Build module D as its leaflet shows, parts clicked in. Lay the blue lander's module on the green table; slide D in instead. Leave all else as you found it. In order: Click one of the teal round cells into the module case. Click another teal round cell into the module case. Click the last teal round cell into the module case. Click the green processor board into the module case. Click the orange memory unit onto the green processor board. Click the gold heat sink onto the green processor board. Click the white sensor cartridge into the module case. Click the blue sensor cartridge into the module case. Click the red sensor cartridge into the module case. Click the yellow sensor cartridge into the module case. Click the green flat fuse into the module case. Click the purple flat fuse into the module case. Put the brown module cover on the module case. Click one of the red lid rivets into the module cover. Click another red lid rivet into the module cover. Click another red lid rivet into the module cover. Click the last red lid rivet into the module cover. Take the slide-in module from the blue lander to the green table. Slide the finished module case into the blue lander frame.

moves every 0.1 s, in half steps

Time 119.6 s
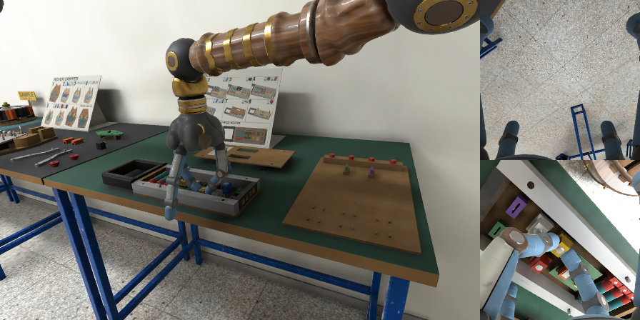C521 R478573394501600499411501545009t500485678i616500677m500514677r385500677e555486326 L229525450500600500591500459195t500610679i610500679m500390679r390500679e333454454

R502504497t500511494m500485491
R502496497t500504498m500495497
R501496498t500499500m501500500
R498498499t500499500m500501500
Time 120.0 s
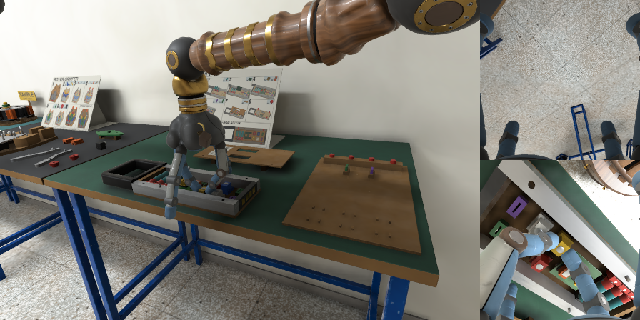C521 R478572394501600499411501545013t500484678i616500677m501516678r385500677e555486326 L229525450500600500591500459195t500610679i610500679m500390679r390500679e333454454

Rt500499499
Rt500500499
hold
hold
R502482497e506486510
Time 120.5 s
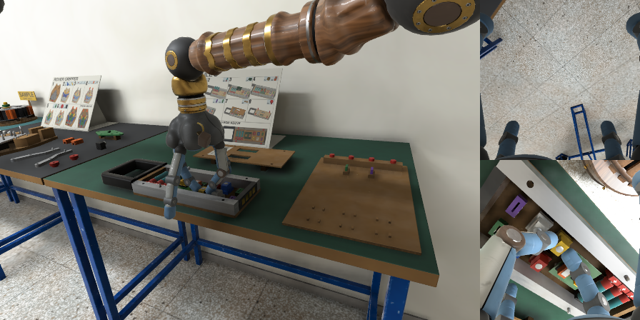C521 R478572394501600499411501545014t500482678i616500677m501516677r385500677e555486326 L229525450500600500591500459195t500610679i610500679m500390679r390500679e333454454

R508464498i530500480r470500481e511478509
R534460505t500504498i526500484m500494497r474500484e517472494
R563468515t500508496i513500492m500487493r487500492
R586482519t500499502i510500492m500502502r490500492
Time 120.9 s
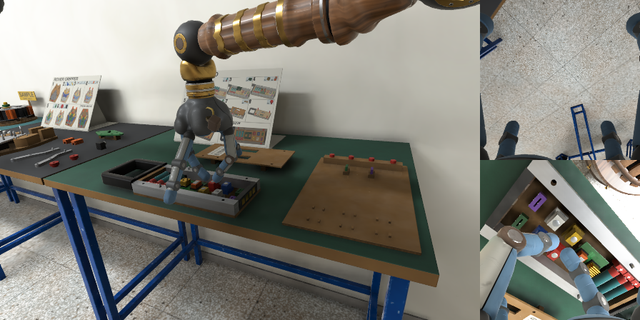C521 R485565396501600499411501545005t500486676i639500663m500511675r361500663e559480325 L229525450500600500591500459195t500610679i610500679m500390679r390500679e333454454

R598494521498500499500t500499501i505500496m500501501r494500495
R604498524t500504498i500501500m500495497r501500500
R604498524t500498501i503500497m500504502r497500497
R602498523501498498500m500506504
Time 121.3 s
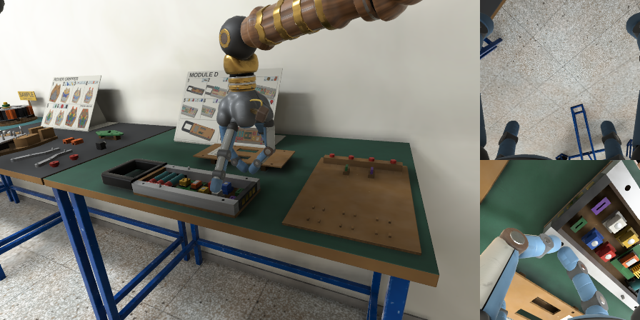C521 R508564401501600498411502545001t500488676i641500661m500509674r359500661e565472318 L229525450500600500591500459195t500610679i610500679m500390679r390500679e333454454

R602498523r495500496
R602498523
R605500522
R605500522e510476499
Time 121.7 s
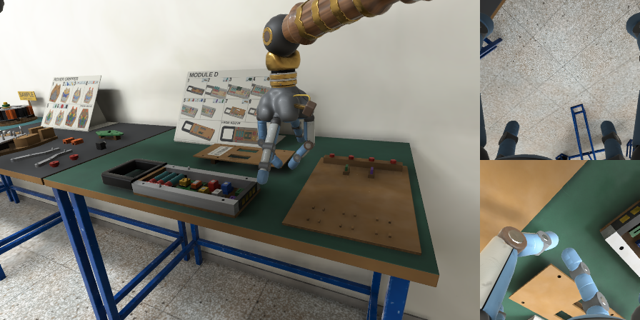C521 R531564407502600498410502544014t500483678i646500657m500517679r354500657e567467314 L229525450500600500591500459195t500610679i610500679m500390679r390500679e333454454

R602500523
R602498523
R600500522501500498500
R598508521
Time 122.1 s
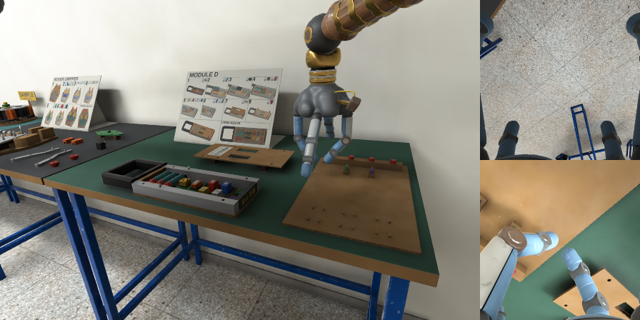C521 R554564413502600498410502544014t500483679i646500657m500517679r354500657e569463315 L229525450500600500591500459195t500610679i610500679m500390679r390500679e333454454

R589512521502500497500e498494524
R567512515
R543510509
R521506503
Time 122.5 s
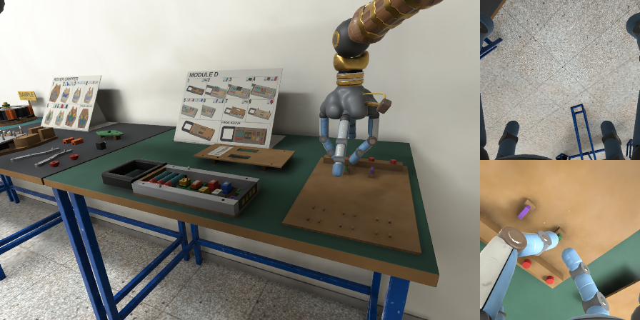C521 R569567417502600498410503544014t500483679i646500657m500517679r354500657e568463318 L229525450500600500591500459195t500610679i610500679m500390679r390500679e333454454

hold
hold
hold
R498508499t500498500m500502500
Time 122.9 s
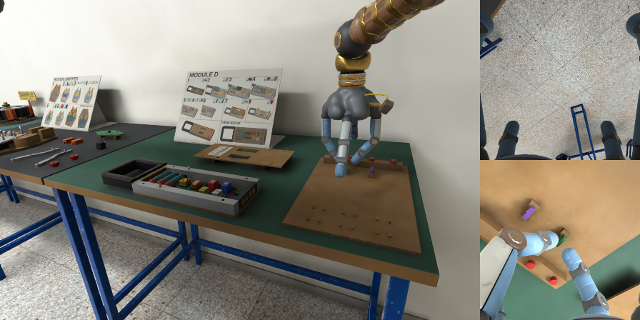C521 R570567417503600499410503544014t500483679i646500657m500517679r354500657e568463318 L229525450500600500591500459195t500610679i610500679m500390679r390500679e333454454

R500518500t500502500m500497500
R498520499t500504501m500495500
R499516497
Rt500505500m500494499
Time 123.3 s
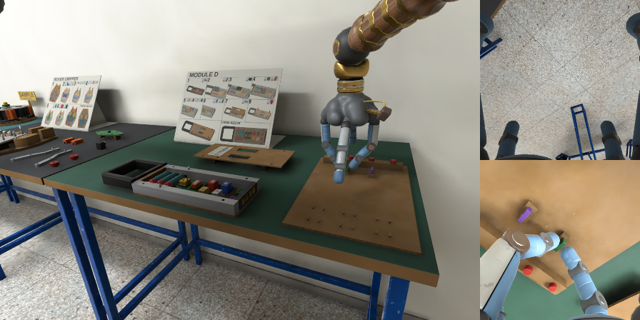C521 R570571417503600499410503544008t500486679i646500657m500514679r354500657e567465319 L229525450500600500591500459195t500610679i610500679m500390679r390500679e333454454

Rt500506499m500494499
Rt500506500m500494500
Rt500504497i499500501m500494496r501500501
R501500498t500511492i496500504m500483488r506500505
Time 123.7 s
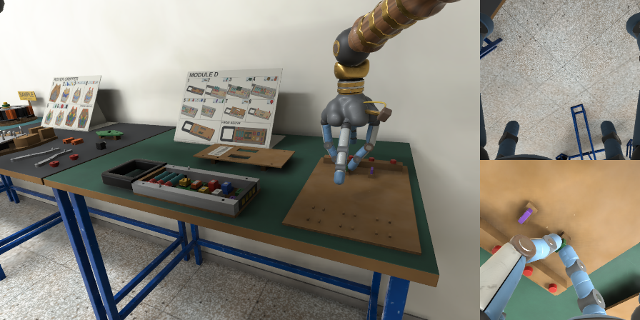C521 R570571417503600499410504544002t500489680i646500657m500511680r354500657e567465319 L229525450500600500591500459195t500610679i610500679m500390679r390500679e333454454

Rt500518487i493500506m500473480r507500506
Rt500519487i492500506m500472480r508500506
Ri492500506r508500506
R499490497i492500506r508500506
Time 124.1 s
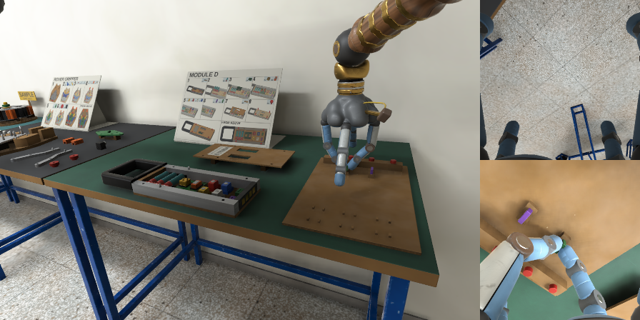C521 R570572417503600499410504544000t500490678i637500664m500509678r363500664e567466319 L229525450500600500591500459195t500610679i610500679m500390679r390500679e333454454

R498474496i492500505r508500505
R486462492i492500505r508500505
R466458487i492500505r508500505
R444466482i492500505r508500505e507484495
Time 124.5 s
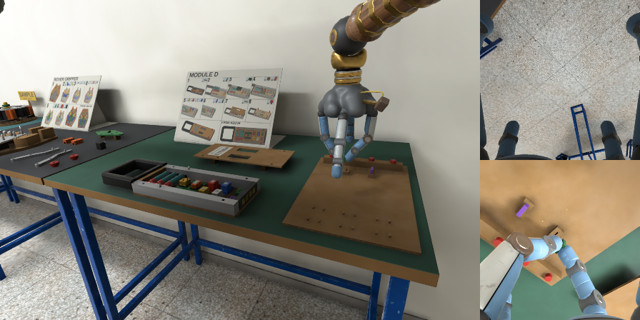C521 R567566416504600499410504544000t500490678i629500670m500509678r371500670e569463316 L229525450500600500591500459195t500610679i610500679m500390679r390500679e333454454

R423482473i491500505r509500505e504492493
R412494469i491500504r508500504
R407498470499500502500
R408500468i496500502r504500502
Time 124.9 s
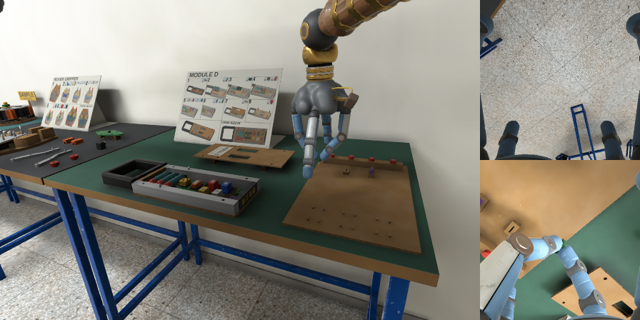C521 R547562410504600499410504544000t500490678i618500676m500509678r382500676e569463313 L229525450500600500591500459195t500610679i610500679m500390679r390500679e333454454

R408500468
R408500468e493516508
R408500468e493514512
R409502469e491518516
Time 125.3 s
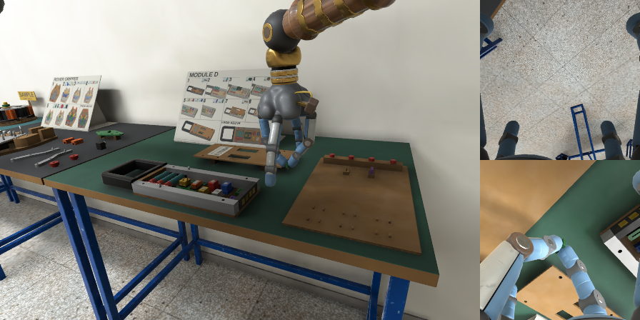C521 R526562403504600499410504544000t500490678i616500677m500509678r384500677e568466313 L229525450500600500591500459195t500610679i610500679m500390679r390500679e333454454

R409502469
R410506468
R416510471
R431510475
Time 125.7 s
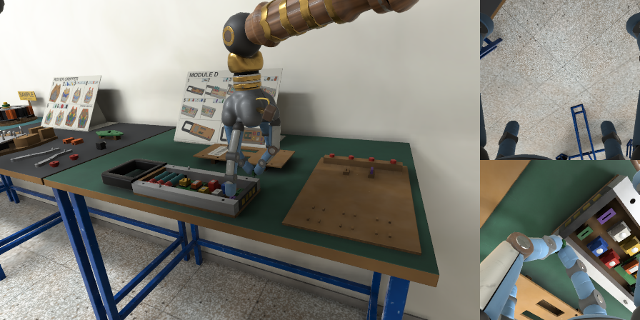C521 R506563397504600499410504544000t500490678i616500677m500509678r384500677e565472316 L229525450500600500591500459195t500610679i610500679m500390679r390500679e333454454

R454510483499502502500
R474508490
hold
R498500496
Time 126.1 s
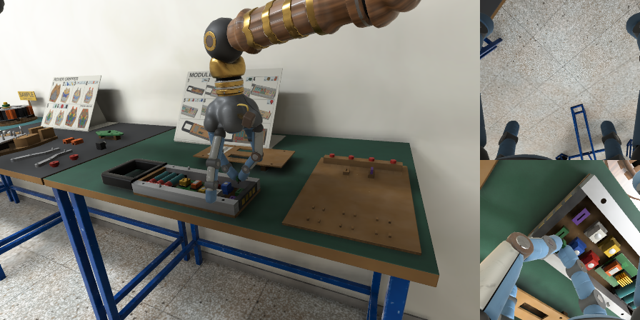C521 R499565395503600498411504545000t500490678i616500677m500509678r384500677e563475318 L229525450500600500591500459195t500610679i610500679m500390679r390500679e333454454

hold
hold
hold
R501508498
R501518498
